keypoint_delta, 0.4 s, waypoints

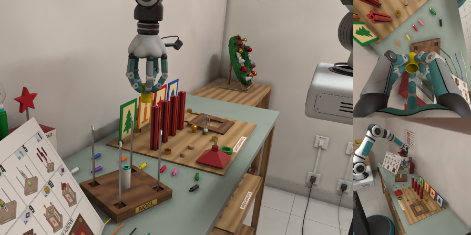R -70 251 935, 0 100 1, -39 1 -92, 24, tips 0 -21 146, 19 -6 146, 12 16 146, -12 16 146, -19 -6 147. Base. Camera 526, 2 34 94, 100 -6 0

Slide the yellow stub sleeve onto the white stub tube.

R471540401492500484504500512t500504498i492503496m496494496r504493496l508503496 B500500500
